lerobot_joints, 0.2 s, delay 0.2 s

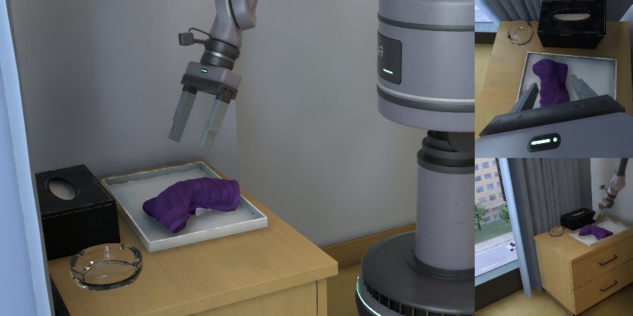R joints -10 63 98 122 17 28, 596 149 677, 42 28 -86, 55 -83 0, 78. Torso joints 61. Camera 701 1573 1136, -13 -93 -33, -99 15 -5
{"j1.pos": -9.6, "j2.pos": 62.5, "j3.pos": 97.9, "j4.pos": 121.8, "j5.pos": 16.8, "j6.pos": 27.7, "grip.pos": 71, "t1.pos": 60.6}

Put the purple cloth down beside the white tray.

{"j1.pos": -9.1, "j2.pos": 57.6, "j3.pos": 101.7, "j4.pos": 116.4, "j5.pos": 16.1, "j6.pos": 33.1, "grip.pos": 70, "t1.pos": 60.5}
